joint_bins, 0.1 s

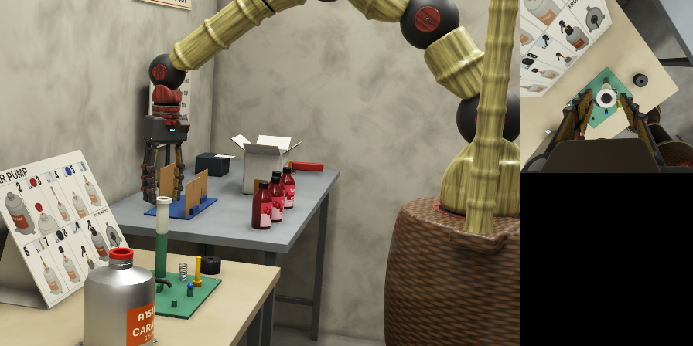R joints -18 37 21 70 0 52 35, 695 214 951, -1 0 -100, -29 -96 0, 57. Torso joints 255. Camera -393 1386 1297, 56 -81 -18, -81 -58 6

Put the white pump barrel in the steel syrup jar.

128 128 128 128 128 128 128 69 128
